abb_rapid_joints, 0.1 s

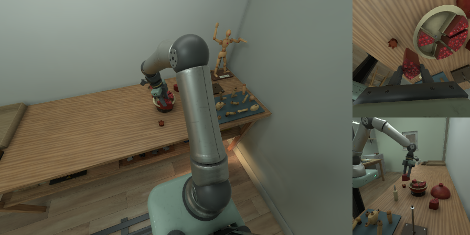R joints 5 38 16 92 -26 66 -35, 559 0 155, -17 -27 -95, 84 -54 0, 45. Torso joints 482. Camera 3 126 736, 57 -20 -79, -33 -94 0
MoveAbsJ [5.1,37.8,16.0,92.3,-26.1,66.5,-34.7], vmax, fine, tool0;
g_MoveTo 44.6;
Set_torso [482.0];

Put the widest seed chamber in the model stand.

MoveAbsJ [5.4,40.3,16.3,86.7,-23.8,71.0,-28.2], vmax, fine, tool0;
g_MoveTo 34.6;
Set_torso [482.8];
